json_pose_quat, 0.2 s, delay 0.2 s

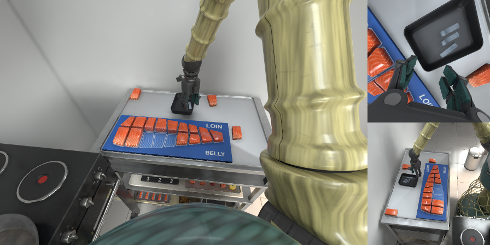R 713 -316 86, 0 0 -100, 24 -97 0, 64. Base. Head -23 46. Camera 124 -32 617, 64 -27 -72, -39 -92 0
{"arm": {"position": [0.713, -0.316, 0.086], "rotation": [0.002, -0.993, -0.119, 0.000], "gripper": 0.064}, "base": [0.000, 0.000, 0.000], "head": [-0.398, 0.806]}

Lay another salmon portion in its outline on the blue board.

{"arm": {"position": [0.740, -0.428, 0.085], "rotation": [0.000, -0.994, 0.107, -0.001]}, "head": [-0.400, 0.806]}
